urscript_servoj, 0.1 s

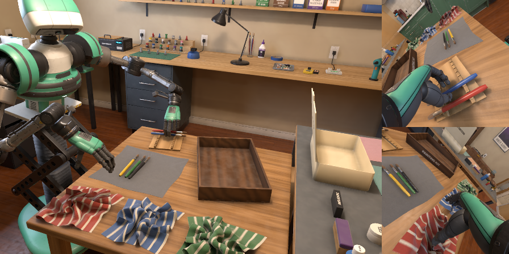R joints 11 33 12 124 46 -89 -7, 464 -298 871, 0 1 -100, 94 34 1, 96, tips 15 -12 123, 21 106 124, 4 106 125, -13 107 122, -28 104 102. L joints 61 57 -65 88 103 -59 -59, 514 220 776, -1 -1 -100, -25 97 -1, 20, tips 15 -29 125, 24 -64 125, 6 -64 125, -9 -40 66, -21 -39 59. Torso joints 216. Base. Camera 1040 -1003 1425, -29 86 -42, 94 34 4
servoj([0.1951, 0.5792, 0.2063, 2.1567, 0.8086, -1.5508, -0.1199]) # right
rq_move(0) # right
set_thumb([0.015, -0.012, 0.123]) # right
set_index([0.021, 0.106, 0.124]) # right
set_middle([0.004, 0.106, 0.125]) # right
set_ring([-0.013, 0.107, 0.122]) # right
set_little([-0.028, 0.104, 0.102]) # right
servoj([1.0630, 0.9990, -1.1345, 1.5310, 1.8008, -1.0291, -1.0378]) # left
rq_move(201) # left
set_thumb([0.015, -0.029, 0.125]) # left
set_index([0.024, -0.064, 0.125]) # left
set_middle([0.006, -0.064, 0.125]) # left
set_ring([-0.009, -0.040, 0.066]) # left
set_little([-0.021, -0.039, 0.059]) # left
set_torso([0.216])
set_base([0.000, 0.000, 0.0000])

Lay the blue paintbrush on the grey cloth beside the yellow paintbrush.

servoj([1.0535, 0.9918, -1.1363, 1.5199, 1.7963, -1.0194, -1.0465]) # left
rq_move(202) # left
set_index([0.024, -0.063, 0.125]) # left
set_middle([0.006, -0.065, 0.125]) # left
set_ring([-0.010, -0.040, 0.065]) # left
set_base([0.000, 0.000, -0.0002])
